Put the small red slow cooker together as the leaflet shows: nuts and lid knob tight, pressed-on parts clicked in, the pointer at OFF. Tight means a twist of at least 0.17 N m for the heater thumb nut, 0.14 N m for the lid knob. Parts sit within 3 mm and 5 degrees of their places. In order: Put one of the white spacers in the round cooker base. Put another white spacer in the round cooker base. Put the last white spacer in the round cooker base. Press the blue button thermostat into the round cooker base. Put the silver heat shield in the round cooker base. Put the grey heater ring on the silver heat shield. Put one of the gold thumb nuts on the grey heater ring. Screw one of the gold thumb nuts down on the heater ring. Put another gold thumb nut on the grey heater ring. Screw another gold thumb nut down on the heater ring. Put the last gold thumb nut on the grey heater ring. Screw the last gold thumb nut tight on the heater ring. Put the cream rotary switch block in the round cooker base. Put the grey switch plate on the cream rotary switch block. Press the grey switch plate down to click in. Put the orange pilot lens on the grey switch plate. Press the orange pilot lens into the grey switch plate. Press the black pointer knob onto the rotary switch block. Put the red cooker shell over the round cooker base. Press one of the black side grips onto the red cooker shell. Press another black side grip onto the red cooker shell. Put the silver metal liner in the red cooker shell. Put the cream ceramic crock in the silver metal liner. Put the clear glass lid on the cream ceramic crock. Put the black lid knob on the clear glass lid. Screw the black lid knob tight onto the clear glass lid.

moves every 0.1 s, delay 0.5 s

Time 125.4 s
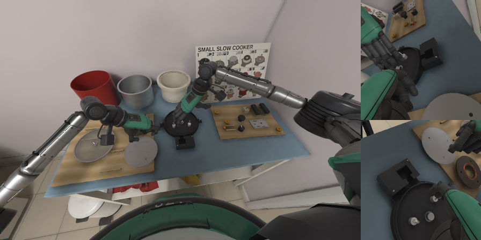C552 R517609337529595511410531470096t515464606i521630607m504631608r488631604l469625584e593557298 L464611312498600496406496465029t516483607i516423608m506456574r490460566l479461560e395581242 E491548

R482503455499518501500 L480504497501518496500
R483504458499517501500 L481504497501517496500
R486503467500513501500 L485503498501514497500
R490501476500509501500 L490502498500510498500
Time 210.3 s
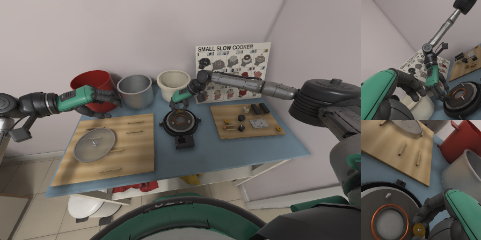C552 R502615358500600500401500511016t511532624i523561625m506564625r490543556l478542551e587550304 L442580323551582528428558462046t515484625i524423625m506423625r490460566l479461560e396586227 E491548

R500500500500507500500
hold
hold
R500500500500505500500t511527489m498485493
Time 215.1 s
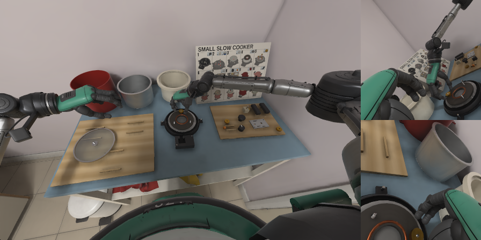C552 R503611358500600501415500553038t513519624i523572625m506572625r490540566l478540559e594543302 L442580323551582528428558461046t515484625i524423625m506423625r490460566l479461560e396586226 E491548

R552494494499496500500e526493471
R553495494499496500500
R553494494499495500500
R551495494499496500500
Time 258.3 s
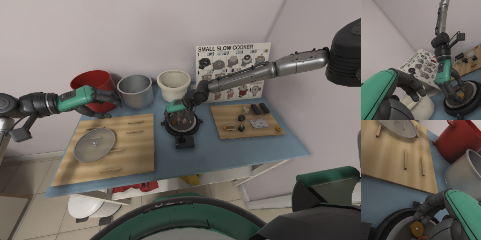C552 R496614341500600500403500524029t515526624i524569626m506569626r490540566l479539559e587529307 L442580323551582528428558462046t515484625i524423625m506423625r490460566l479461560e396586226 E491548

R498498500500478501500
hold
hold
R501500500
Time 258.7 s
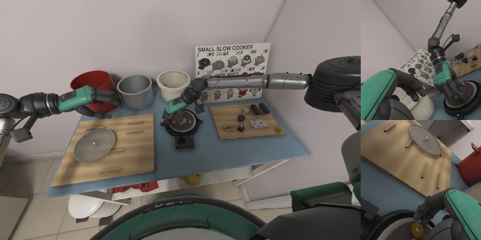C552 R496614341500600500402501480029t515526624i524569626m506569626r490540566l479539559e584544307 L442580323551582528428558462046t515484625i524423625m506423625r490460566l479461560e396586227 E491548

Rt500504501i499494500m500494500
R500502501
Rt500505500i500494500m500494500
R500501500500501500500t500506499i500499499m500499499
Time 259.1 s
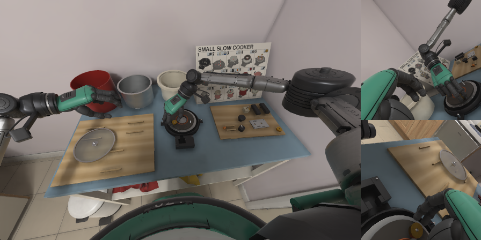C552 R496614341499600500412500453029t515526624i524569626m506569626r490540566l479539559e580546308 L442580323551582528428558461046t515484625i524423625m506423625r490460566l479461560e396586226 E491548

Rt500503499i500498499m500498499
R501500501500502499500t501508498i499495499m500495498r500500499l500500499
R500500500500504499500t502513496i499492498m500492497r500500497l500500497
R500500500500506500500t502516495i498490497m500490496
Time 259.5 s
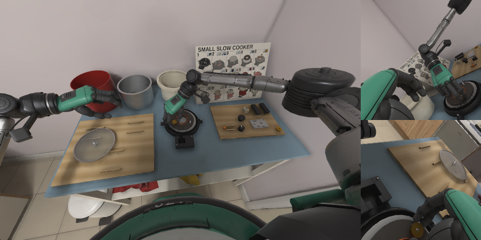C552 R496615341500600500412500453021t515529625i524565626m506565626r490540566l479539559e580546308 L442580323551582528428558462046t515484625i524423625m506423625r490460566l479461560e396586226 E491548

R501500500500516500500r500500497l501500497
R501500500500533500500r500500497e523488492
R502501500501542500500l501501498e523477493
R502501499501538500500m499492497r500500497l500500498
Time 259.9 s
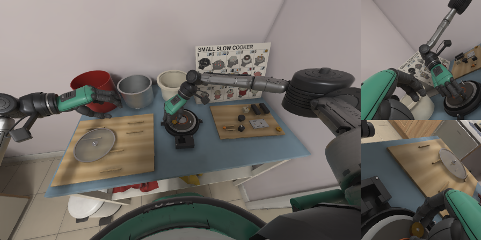C552 R496615341500600500411500455019t515531624i524564626m506565626r490540565l479539559e580546308 L442580323551582528428558462046t515484625i524423625m506423625r490460566l479461560e396586227 E491548

R502501499500532500500
R501501500500530500500r500501497l500500498e502478500
R502501500500529500500
R502501499500529500500
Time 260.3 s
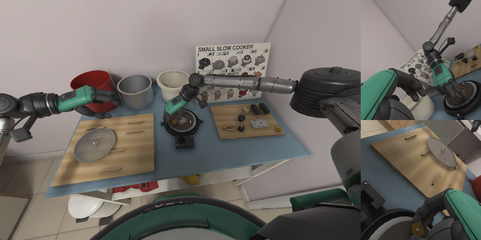C552 R496615341501600500401500488017t515531624i524563625m507564625r490540561l479540555e588541306 L442580323551581528428558462046t515484625i524423625m506423625r490460566l479461560e396586227 E491548

R501501499500531500500t503514496r499501498l500501499
R501501499500532499500e500513500
R501501499500539499500
R501501499501548499500r500501499l500501499e482517508
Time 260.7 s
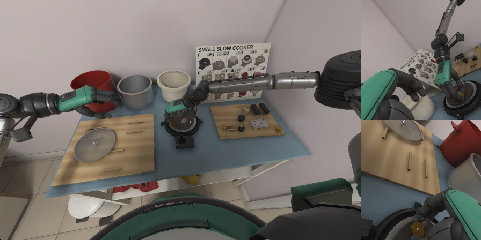C552 R496615341500600500407500536017t514532624i524564625m506564625r490541558l479540553e590533305 L442580323551581528428558462046t515484625i524423625m506423625r490460566l479461560e396586227 E491548

R501501500501554500500
R501501500501556500500e461517513
R500500500500557499500
R500500500500557499500e451518509
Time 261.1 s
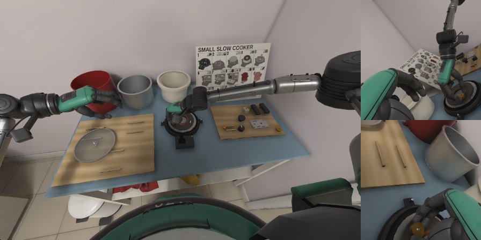C552 R496615341500600500432500573017t514532624i524564625m506564625r490542557l478541552e589538305 L442580323551582528428558461046t515484625i524423625m506423625r490460566l479461560e396586226 E491548

R500500499500556499500
R498499499500555499500t507515496m500496499r500501500e454517501
R498500500499555499500t510515495i498490497e454502502
R497499501499555500500e458495501
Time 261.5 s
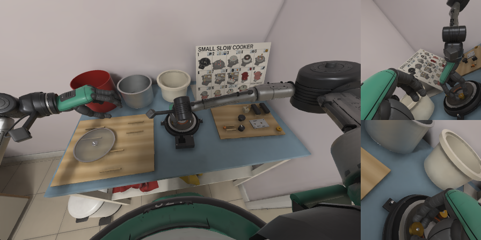C552 R496615341499600501505499600016t513532624i524564625m506563625r490542556l478542551e575545310 L442580323551582528428558462046t515484625i524423625m506423625r490460566l479461560e396586227 E491548

R497499501500540500500
R498499501500517500500t506512497i499491498m500498499e487499500
Rt503508498
Rt503507498m500498499
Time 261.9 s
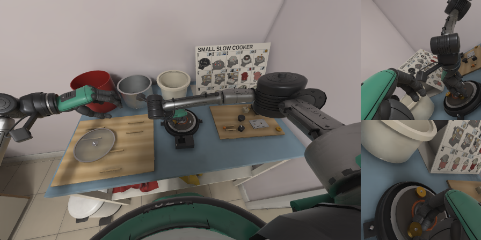C552 R496616340499600501577500564012t509534623i524564625m506558624r490543556l478542551e555551312 L442580323551582528428558462046t515484625i524423625m506423625r490460566l479461560e396586227 E491548

R499501501499500500500t504507499i499492498m500498500
R498501502t504503499i499495498m500501500r500499501l500500501
R497500502499499500500t503494501i500501499m500507502r500500503
R497500502500497501500t503485503i501506500m501512503r500497509l501498504
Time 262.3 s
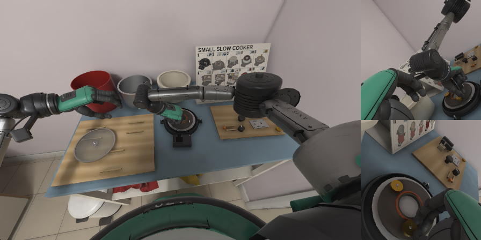C552 R496615340500600502597500523003t513541621i523561625m506556623r490543556l478542551e549550312 L442580323551582528428558461046t515484625i524423625m506423625r490460566l479461560e396586227 E491548

R498501502500495501500t503483503i501507500m501512502r500498508l501497507
R499501501500480501500t503484503i500506500
R500501500500459500500t501492501i500503500m500503500r500500502
R502500499499446500500t500498500r500500501l500500502e534480504
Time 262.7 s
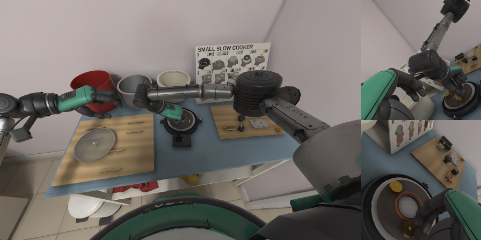C552 R495615340501600501597499522002t512542621i523562625m506556623r490543557l478542551e548550312 L442580323551582528428558462046t515484625i524423625m506423625r490460566l479461560e396586227 E491548

R502499499499442500500t500502499i500499500
R502499499500442500500t500502500i500499500e543477499
R501500499500442500500
R500500499499442500500i500497500e545481491
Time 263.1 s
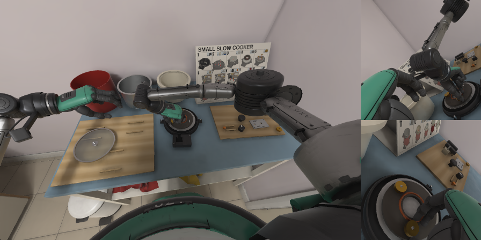C552 R495615341499600502590500543030t515524625i524569625m507569625r490540565l479539558e553547312 L442580323551582528428558461046t515484625i524423625m506423625r490460566l479461560e396586226 E491548

R501500498499443500500
R501500498499444501500i500494499e538485486
R501501498499446501500i499493499e526479489
R501500498499454501500i499492498
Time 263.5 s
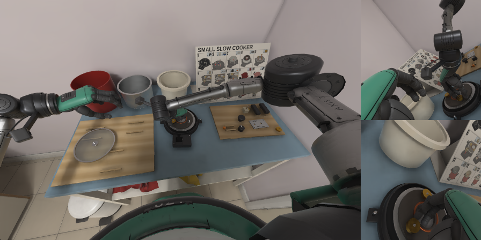C552 R495615341500600501526499597031t516525624i524572626m506569625r490540566l479539559e571538312 L442580323551582528428558461046t515484625i524423625m506423625r490460566l479461560e396586227 E491548

R500500499499468501500i499492499e498476499
R500500499499478501500i499491498
R502500500499481500500m500498500
R502500501499481500500e492487502
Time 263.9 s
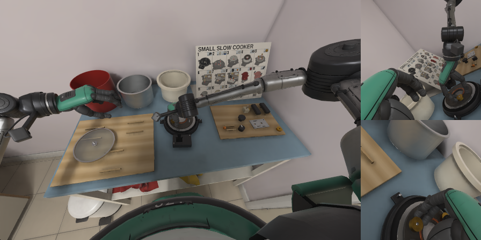C552 R496615341501600500445500583032t516525625i525573626m506570625r490540566l479539559e586530307 L442580323551582528428558462046t515484625i524423625m506423625r490460566l479461560e396586226 E491548

R501499501499482500500i499494499e503507500
R501499500499486501500
hold
R501500500
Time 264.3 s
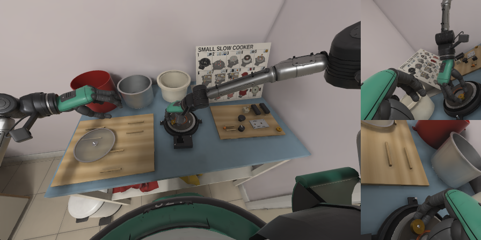C552 R496615341500600501413500549030t516525625i524569625m506570625r490540566l479539559e583520307 L442580323551582528428558461046t515484625i524423625m506423625r490460566l479461560e396586226 E491548

hold
Rt499501500m500498500
R500501500t499506500i500498500m500499500
R498502500i500499500
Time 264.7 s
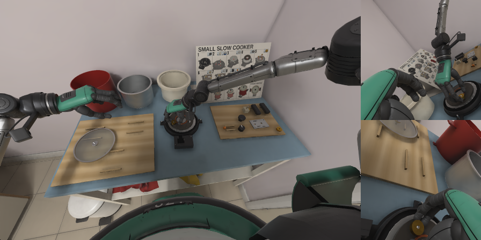C552 R496615341500600501404499528029t516525625i524569626m506569626r490540566l479539559e585523307 L442580323551582528428558461046t515484625i524423625m506423625r490460566l479461560e396586226 E491548

Rt500506500i501500500e499505501
R499502500t501506500i500500499
Rt501506500
R499502500499500500500t500506500
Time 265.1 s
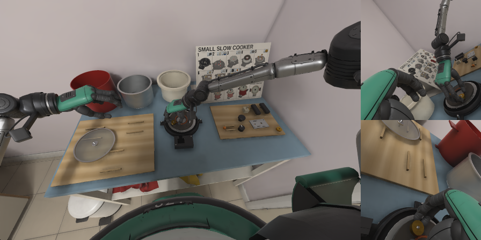C552 R496615341499600501404499527028t515525625i523568626m506568626r490540566l479539559e585524307 L442580323551581528428558462046t515484625i524423625m506423625r490460566l479461560e396586226 E491548

Rt501507498i500498500m500497499
Rt502518494i499493499m500491497r500500498l500501498
R499502501t504528488i499488497m500486495r500500497l501500497
Rt504529487i498487496m499486494l501501497
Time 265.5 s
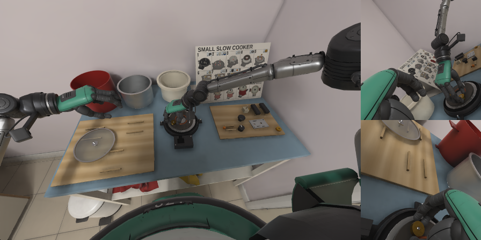C552 R495615341500600501404499527022t515531625i524568625m506568626r490540566l479539559e584525307 L442580323551582528428558462046t515484625i524423625m506423625r490460566l479461560e396586227 E491548

Rt503529487m499485494r500500497l501501498
Rr500500497l500500498
Rl500500498
Rr500500497l500500498
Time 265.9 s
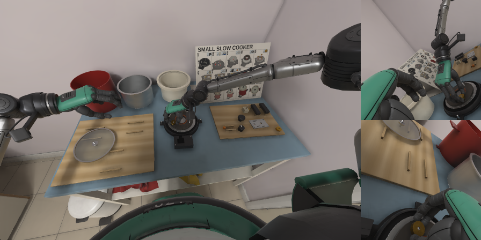C552 R495615341500600501404500527018t515534625i524566625m506567625r490540565l478539558e585525307 L442580323551582528428558462046t515484625i524423625m506423625r490460566l479461560e396586227 E491548

hold
Rr500501497l500501498
hold
R499501501499505500500e497498501
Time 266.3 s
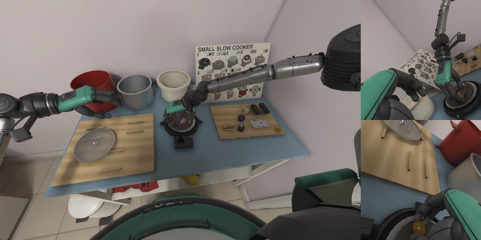C552 R495615341500600501404500526016t515534624i523565624m506566625r490540560l479540554e585525307 L442580323551582528428558462046t515484625i524423625m506423625r490460566l479461560e396586227 E491548

R499501501499511500500r499501499l500501498e499496500
R498501501500515500500e500500500
R498500501500516499500e504508499
R499500502500513500500r500501499
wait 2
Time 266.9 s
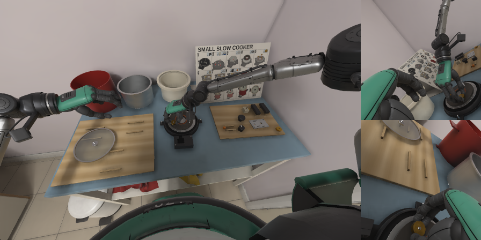C552 R495615341500600500405499530016t515534624i523565624m506566625r490541557l478541552e585524307 L442580323551582528428558462046t515484625i524423625m506423625r490460566l479461560e396586227 E491548

hold
R499500503499505500500
R499500503499509500500
R499500502500511500500
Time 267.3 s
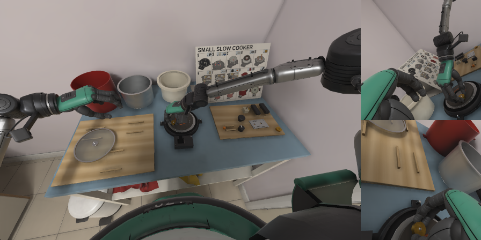C552 R495616341500600501412499547016t513534624i523564624m506566625r490542556l478542551e586527307 L442580323551582528428558462046t515484625i524423625m506423625r490460566l479461560e396586227 E491548

R499500502500510500500
R499500503500507500500t507529488
hold
hold
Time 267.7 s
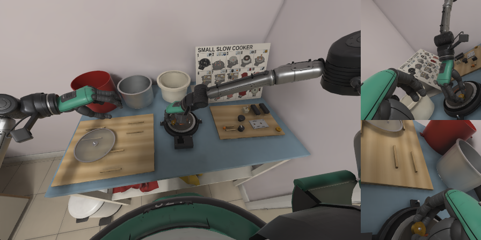C552 R495616341500600500414499551016t513534624i524564624m506566625r490543556l478542550e587528307 L442580323551582528428558462046t515484625i524423625m506423625r490460566l479461560e396586227 E491548

R499500502500505500500
R499500502500509500500t509529487
R499500502499510500500
R499500502499510500500
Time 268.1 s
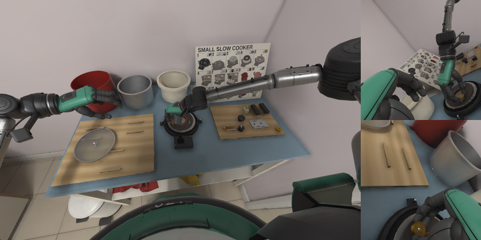C552 R495616341500600501419499559015t511534624i524564624m506566625r490543556l478542550e588530307 L442580323551582528428558462046t515484625i524423625m506423625r490460566l479461560e396586227 E491548

R499499502500507500500
hold
hold
R499500502500505500500
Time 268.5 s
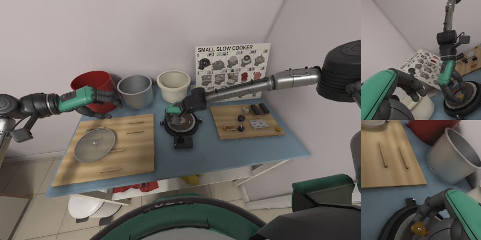C552 R495616341500600501424499565015t511534624i524564624m506566625r490543556l478542550e588532306 L442580323551582528428558462046t515484625i524423625m506423625r490460566l479461560e396586227 E491548

R499500502500509500500
R499499502500511500500e494500503
R498499502500510500500
R498499502500507500500t510529487i498488496
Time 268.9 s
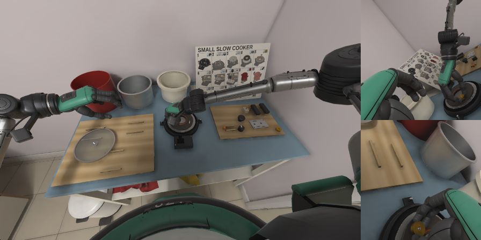C552 R495616341500600501428499570015t512534624i524564624m506565625r490543556l478542550e588533306 L442580323551582528428558462046t515484625i524423625m506423625r490460566l479461560e396586227 E491548

R499499502
hold
hold
R499499501499505500500
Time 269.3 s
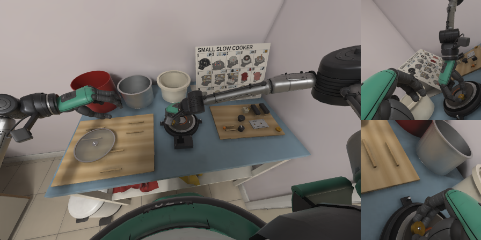C552 R495616341500600501436499577015t512534624i524564624m506565625r490543556l478542550e587533307 L442580323551582528428558461046t515484625i524423625m506423625r490460566l479461560e396586227 E491548

R499499501500509500500
R499499501500511500500
R499499502500510500500
R499499502500506500500
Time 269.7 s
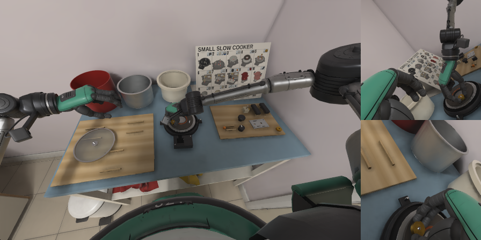C552 R495615341500600501439499579015t514534624i524564624m506565625r490543556l478542550e586534307 L442580323551582528428558462046t515484625i524423625m506423625r490460566l479461560e396586227 E491548

hold
hold
R499499501500506500500
R499499501500510500500
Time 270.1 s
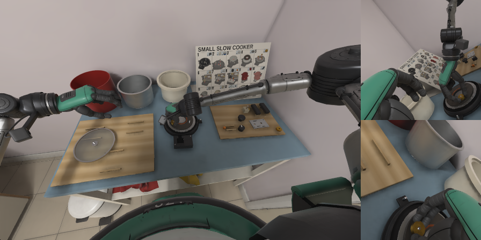C552 R494615341500600501448500585015t514534624i524564624m506565625r490543556l478542550e585535307 L442580323551582528428558462046t515484625i524423625m506423625r490460566l479461560e396586227 E491548

R499499501500508500500
hold
hold
R500499501500504500500
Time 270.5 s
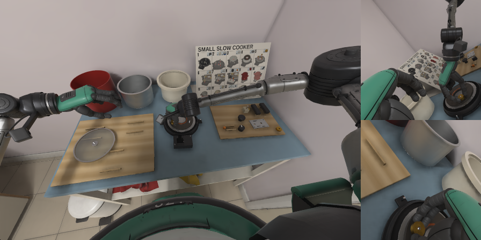C552 R494615341500600501451500587015t514534624i524564624m506565625r490543556l478542550e584536308 L442580323551582528428558462046t515484625i524423625m506423625r490460566l479461560e396586227 E491548

R500499501500508500500
R500499501500510500500
R499499501500510500500
Rt509528488i497487496
